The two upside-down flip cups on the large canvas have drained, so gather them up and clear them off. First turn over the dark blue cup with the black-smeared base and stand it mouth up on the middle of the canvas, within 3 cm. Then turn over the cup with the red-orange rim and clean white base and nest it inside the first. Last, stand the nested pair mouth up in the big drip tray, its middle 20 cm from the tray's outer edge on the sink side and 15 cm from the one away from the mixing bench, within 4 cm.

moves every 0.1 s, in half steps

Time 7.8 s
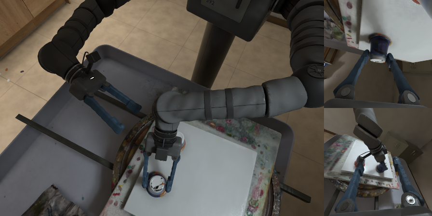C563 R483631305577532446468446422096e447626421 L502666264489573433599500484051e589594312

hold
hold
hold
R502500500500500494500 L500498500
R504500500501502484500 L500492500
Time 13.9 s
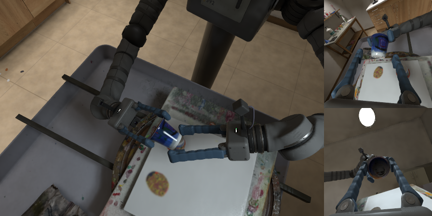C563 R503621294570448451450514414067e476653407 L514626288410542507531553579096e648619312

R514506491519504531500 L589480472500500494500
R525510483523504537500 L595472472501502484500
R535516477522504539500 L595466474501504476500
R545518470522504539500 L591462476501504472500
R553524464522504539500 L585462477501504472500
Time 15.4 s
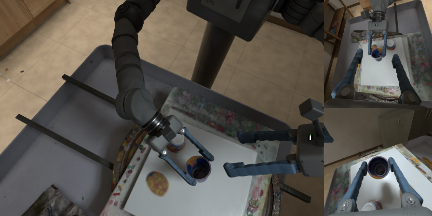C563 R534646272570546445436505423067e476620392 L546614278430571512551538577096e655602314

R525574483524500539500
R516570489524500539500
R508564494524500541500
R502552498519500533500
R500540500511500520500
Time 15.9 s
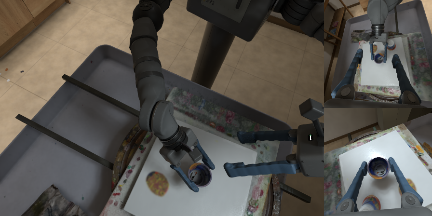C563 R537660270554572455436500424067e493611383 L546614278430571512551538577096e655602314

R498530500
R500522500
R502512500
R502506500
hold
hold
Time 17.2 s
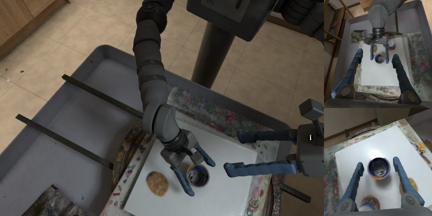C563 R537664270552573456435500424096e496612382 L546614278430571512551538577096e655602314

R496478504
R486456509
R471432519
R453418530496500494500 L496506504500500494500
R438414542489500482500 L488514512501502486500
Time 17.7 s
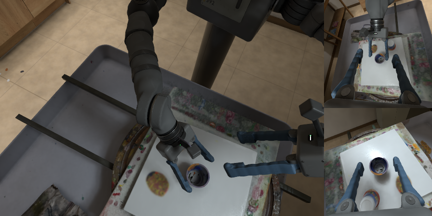C563 R533653273552573455435500424096e487606385 L546614279431571512551538577096e654602313

R424422549483500471500 L471526525501504478500
R412434554479500465500 L452544540501504472500
R408444558479500463500 L438558552501504472500
R403452560479500463500 L432568557499504472500
R401460560477498463500 L432574557499504472500
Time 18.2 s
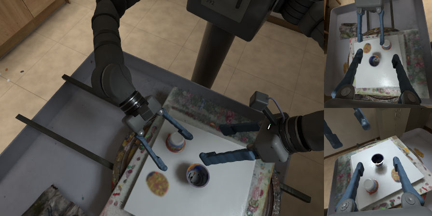C563 R514638285567551445435504424096e460613403 L536624287446583514560527576096e643600310

R401466562477498463500 L434578555499504472500
R401472562478498461500 L438584552501504472500
R401476560480498461500 L444588546501504472500
R410480554479498463500 L456586538501504472500
R422484547479498463500 L469578529501504472500
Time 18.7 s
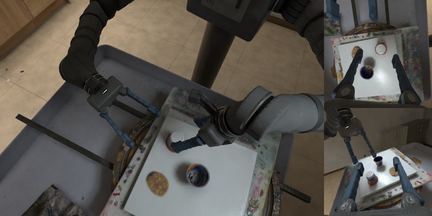C563 R494632298576524440437508423096e449629421 L523641298463592515566514574096e625601307

R440488538479498463500 L481562519501504472500
R459490526479496463500 L492544510499504474500
R477492515483496469500 L498526504499504478500
R490496506489498482500
hold
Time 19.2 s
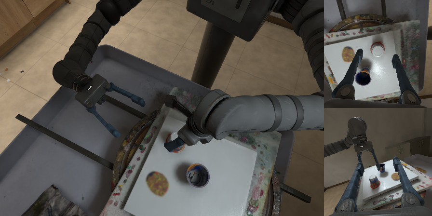C563 R483630305580494440441512420096e451640425 L520652301483597516570500571096e613599307

hold
L500500500
hold
L498506500
L498518502
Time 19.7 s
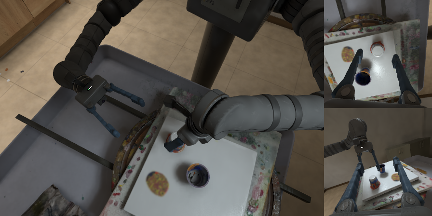C563 R483630305580493440441512420096e451640424 L520653301484597516570500571096e612599307

L496534504
L494550508
L492558508
L492556508
L494546508
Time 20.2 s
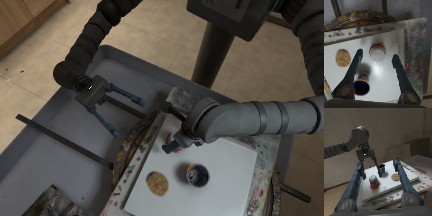C563 R483630305580493440441512420096e451640424 L519664303484597516570500571096e612605307

L494532506
L496520504
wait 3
L500500500500500500460
L500500500500500500460
L500500500500500500460
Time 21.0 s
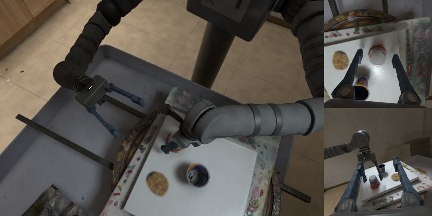C563 R483630305580493440441512420096e451640424 L518667303484597516570500571096e611607307

hold
hold
L500500500500500500466
hold
hold
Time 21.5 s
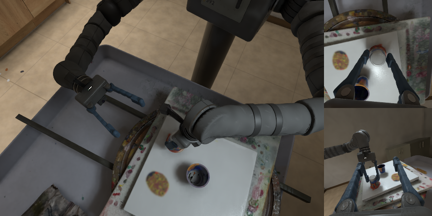C563 R483630305580493440441512420096e451640424 L518667303484597516570500571056e611607307

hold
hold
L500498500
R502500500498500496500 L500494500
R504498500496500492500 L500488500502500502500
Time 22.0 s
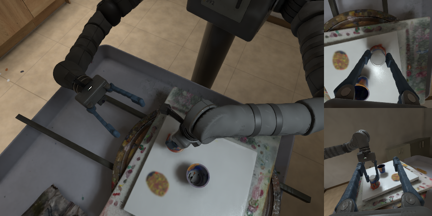C563 R483630305580492440441512420096e451640424 L518667303484597516570500571049e611607307

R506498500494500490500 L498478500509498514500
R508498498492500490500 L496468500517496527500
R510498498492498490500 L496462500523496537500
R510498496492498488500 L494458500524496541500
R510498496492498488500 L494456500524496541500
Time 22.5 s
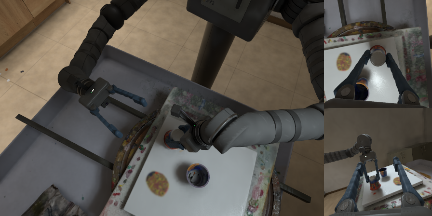C563 R485629304579483442443513419096e454644423 L517660303465590527568505573050e620612307

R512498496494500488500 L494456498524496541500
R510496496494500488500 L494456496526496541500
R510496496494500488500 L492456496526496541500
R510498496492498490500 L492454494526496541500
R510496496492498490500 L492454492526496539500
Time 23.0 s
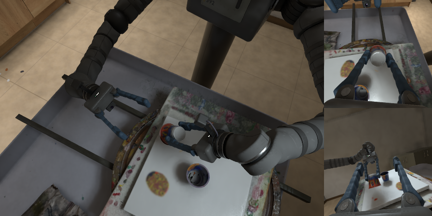C563 R487629304578474443444514418096e458648421 L516651303442571540564510576051e631621309

R510496496492498488500 L492456490526496539500
R510496494492500488500 L492456488526496541500
R510498494494500488500 L492456488526494541500
R510496496492498490500 L491456486526496541500
R510496496492498488500 L491458484526496541500
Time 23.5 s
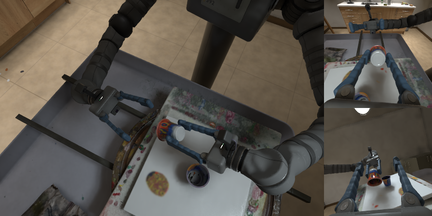C563 R490628303575463446447514417096e462651419 L514640300422537550557512581049e635630312

R508496494492498488500 L489458482526496541500
R510496494494498488500 L491460482526496541500
R510496494494500490500 L491460480526498539500
R510496496494500490500 L489462476526498539500
R510496496492500490500 L489462476526498541500
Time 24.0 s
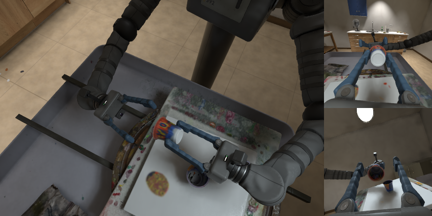C563 R492627301573455448449514415096e467653415 L512632296415505552552512584049e631641315

R508496496492498488500 L489466478526496541500
R508496494492498490500 L491470478526496541500
R514492491496498492500 L495476482526498539500
R523488485 L496482488525498537500
R533484479 L498490494517498527500
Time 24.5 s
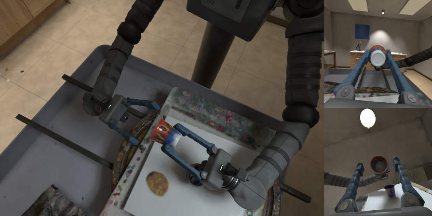C563 R495625300569447451451514414096e471654412 L510624291419466547547509588049e621652320

R537482475
R535482475
R531482479
R523486485
R516490491
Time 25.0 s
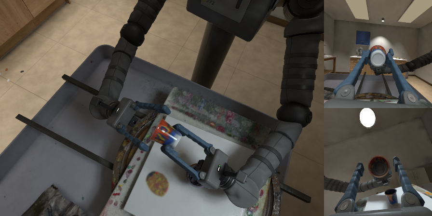C563 R501622295569447452451514414096e475652408 L510624291420459545546509589049e619655322

hold
hold
hold
R500500500500500500468
hold
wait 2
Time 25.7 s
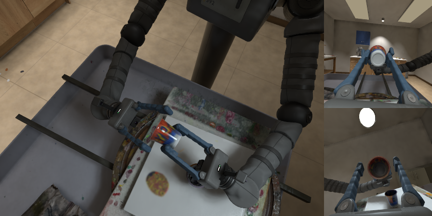C563 R503621294569447451451514414096e475652408 L510624291420460545546509588049e619654322

hold
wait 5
L500500500500500500540
L500500500500500500540
L500500500500500500540
L500500500500500500540
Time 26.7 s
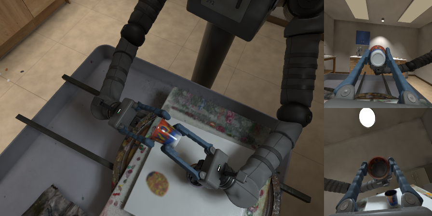C563 R503621294569447451451514414067e475652408 L510624291421459545546509588049e619654322

L500500500500500500540
hold
hold
hold
L510502494
L531506485
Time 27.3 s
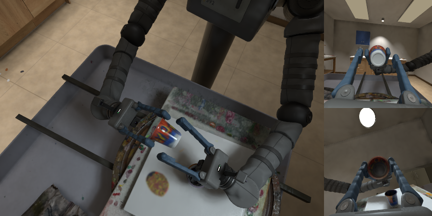C563 R503621294569447451451514414067e475652408 L510624291421459545546509588096e620654322

R502502498504502508500 L559508470
R506504496511502520500 L590506458
R512506490519504531500 L608498450
R521508485523504537500 L616486451
R531512479522504539500 L608476456
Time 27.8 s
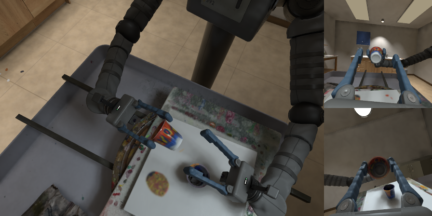C563 R505622293575463446447514416067e469650410 L529624282420460545546509589096e630651320

R539516474522504539500 L591470466498500498500
R545518468522504539500 L567472477
R552520464522504539500 L545478486498502498500
R556522460522502541500 L526486491
R558526460522502541500
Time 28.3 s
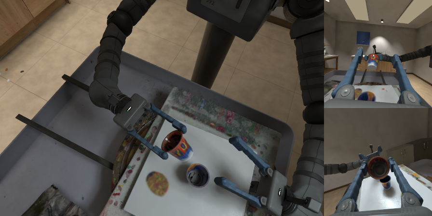C563 R514625286580493440441512420067e464638407 L543619276420461546546509588096e637646319

R556526460522502541500
R554528462524504539500
R554528462524502539500
R553532464524502539500
R549536466522502541500
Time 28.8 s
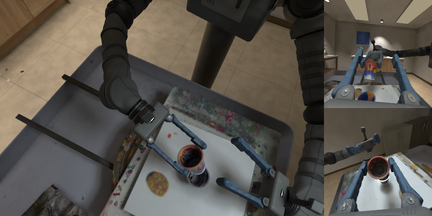C563 R527632277576531442437508422067e468620397 L544618276420461546546509588096e637646319

R545540468522502541500
R539542474522500541500
R529542479524500539500
R517536487524500539500
R506528494524500539500
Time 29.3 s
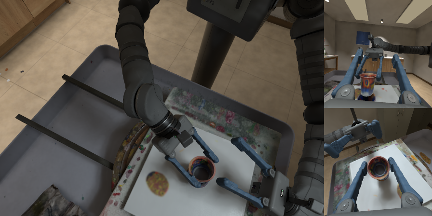C563 R535641271562561451436503423067e484605386 L544618276420461546546509588096e637646319

R502518498519500533500
R500508500511502520500
hold
hold
hold
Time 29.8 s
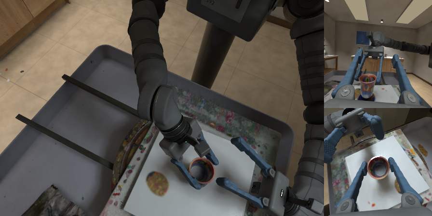C563 R535643271551574456435500424067e494599383 L544618276420461546546509588096e637646319

hold
R502508498
R504518496
R504536496
R502548498
R502552500
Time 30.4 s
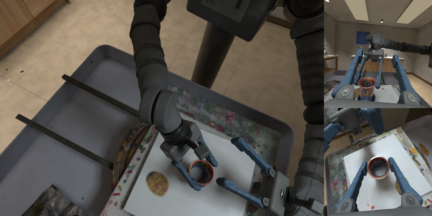C563 R536647270552574456435500424067e495601382 L544618276420461546546509588096e637646319

R502550500
R500542500
R500536500
R500524498
R500516500
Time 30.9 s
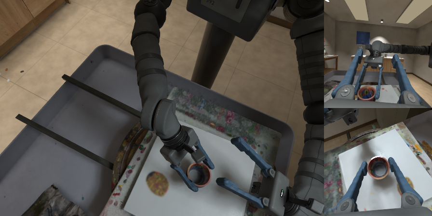C563 R536658270552574456435500424067e495607382 L544618276420461546546509588096e637646319

hold
hold
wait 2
R500500500500500500523
hold
hold
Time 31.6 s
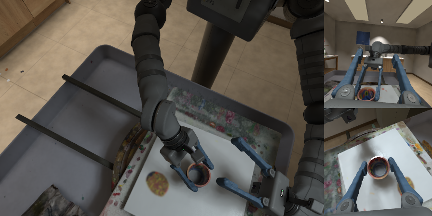C563 R536659270552574456435500424067e495607382 L544618276420461546546509588096e637646319

hold
hold
hold
R500504500
R500514500
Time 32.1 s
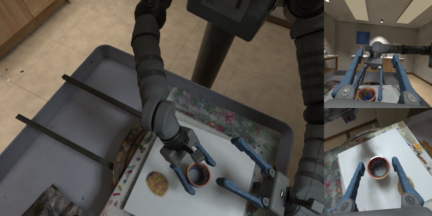C563 R536659270552574456435500424090e495607382 L544618276420461546546509588096e637646319

R498524502
R496536504
R496536504
R496530502
R498518502
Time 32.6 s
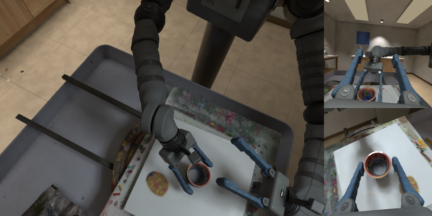C563 R535666271552574456435500424090e494611383 L544618276420461546546509588096e637646319

R498508500
hold
hold
hold
R500500500500500500477
hold
